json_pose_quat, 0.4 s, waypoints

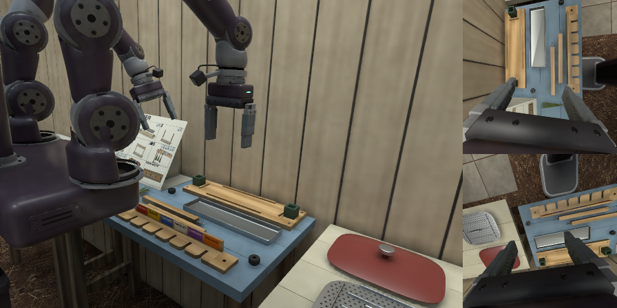R 305 -282 1138, 0 0 -100, 0 100 0, 94. L 392 73 1123, 19 -37 -91, -95 16 -26, 94. Base. Camera -207 -685 1277, 77 59 -26, 62 -79 5
{"right": {"position": [0.305, -0.282, 1.138], "rotation": [0.002, 0.000, -1.000, -0.001], "gripper": 0.094}, "left": {"position": [0.392, 0.073, 1.123], "rotation": [0.044, 0.616, -0.759, 0.206], "gripper": 0.094}, "base": [0.000, 0.000, 0.000]}

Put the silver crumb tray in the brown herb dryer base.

{"right": {"position": [0.304, -0.281, 1.138], "rotation": [0.000, 0.000, -1.000, 0.000]}, "left": {"position": [0.391, 0.074, 1.123], "rotation": [0.044, 0.616, -0.758, 0.207]}, "base": [0.050, -0.055, 0.028]}
